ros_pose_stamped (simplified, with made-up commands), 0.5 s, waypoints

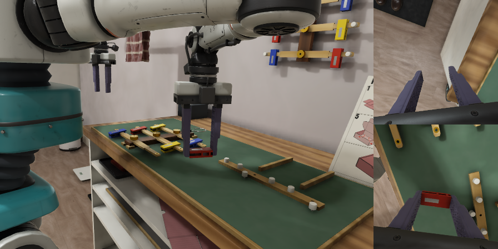R 314 -315 71, 1 -1 -100, 79 -61 1, 58. L 522 412 139, 0 0 -100, 24 -97 0, 54. Base. Camera -180 -663 279, 76 61 -23, 63 -78 4
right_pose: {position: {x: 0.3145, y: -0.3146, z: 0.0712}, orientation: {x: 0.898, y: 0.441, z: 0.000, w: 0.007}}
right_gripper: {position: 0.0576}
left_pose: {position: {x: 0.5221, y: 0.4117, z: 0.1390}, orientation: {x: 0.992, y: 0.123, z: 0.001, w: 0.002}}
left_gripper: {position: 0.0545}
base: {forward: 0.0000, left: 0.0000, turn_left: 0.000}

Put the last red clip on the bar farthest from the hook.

right_pose: {position: {x: 0.2840, y: -0.2105, z: 0.0672}, orientation: {x: 0.794, y: 0.608, z: 0.000, w: 0.000}}
right_gripper: {position: 0.0497}
left_pose: {position: {x: 0.5220, y: 0.4110, z: 0.1391}, orientation: {x: 0.992, y: 0.123, z: 0.001, w: 0.002}}
base: {forward: -0.0006, left: 0.0000, turn_left: 0.000}
